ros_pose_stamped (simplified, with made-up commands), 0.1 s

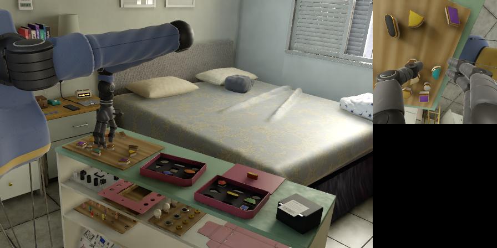R 606 4 84, -6 -2 -100, -97 -22 6, 56, tips 0 -40 177, 15 39 178, -15 39 178. Base. Camera -597 -1172 798, 80 49 -35, 53 -84 5
pose: {position: {x: 0.6063, y: 0.0039, z: 0.0840}, orientation: {x: 0.779, y: -0.626, z: -0.016, w: 0.025}}
gripper: {position: 0.0558}
thumb: {thumb_x: 0.0000, thumb_y: -0.0397, thumb_z: 0.1771}
index: {index_x: 0.0152, index_y: 0.0387, index_z: 0.1780}
middle: {middle_x: -0.0152, middle_y: 0.0385, middle_z: 0.1785}
base: {forward: 0.0000, left: 0.0000, turn_left: 0.000}

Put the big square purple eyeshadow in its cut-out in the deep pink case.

pose: {position: {x: 0.6043, y: 0.0652, z: 0.0839}, orientation: {x: 0.782, y: -0.622, z: -0.014, w: 0.016}}
gripper: {position: 0.0556}
thumb: {thumb_x: 0.0000, thumb_y: -0.0398, thumb_z: 0.1771}
index: {index_x: 0.0152, index_y: 0.0383, index_z: 0.1787}
middle: {middle_x: -0.0152, middle_y: 0.0386, middle_z: 0.1784}
base: {forward: 0.0000, left: 0.0002, turn_left: 0.000}
